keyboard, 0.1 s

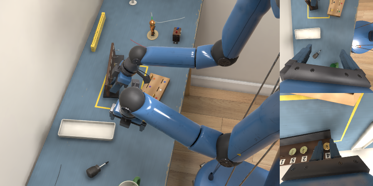R -183 1349 1080, -50 86 3, -7 0 -100, 24. L -107 1174 790, -13 94 31, 92 23 -32, 94. Base. Camera 1401, -5 79 61, 100 6 0

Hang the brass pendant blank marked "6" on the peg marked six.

R> d2 r1 x24
